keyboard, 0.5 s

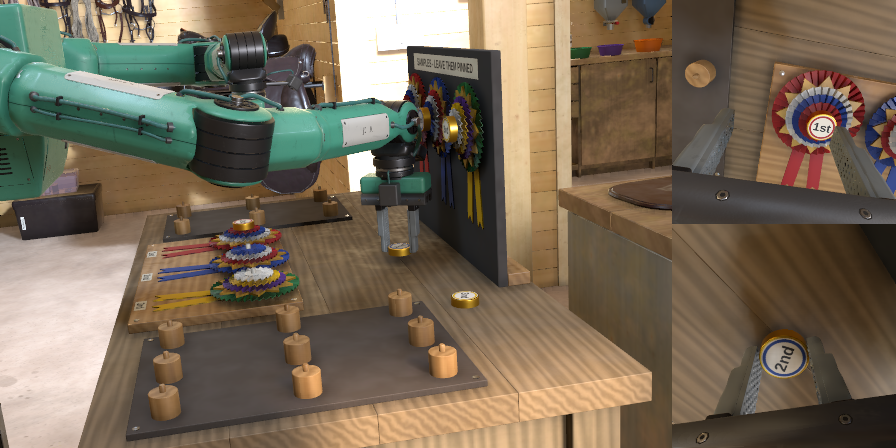R 78 373 1302, 0 100 -1, 93 0 -36, 38. L -173 246 1500, 0 100 0, 16 0 -99, 80. Base. Camera 1281, -2 24 97, 100 8 0

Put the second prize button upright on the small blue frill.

R> r21 e1 x9
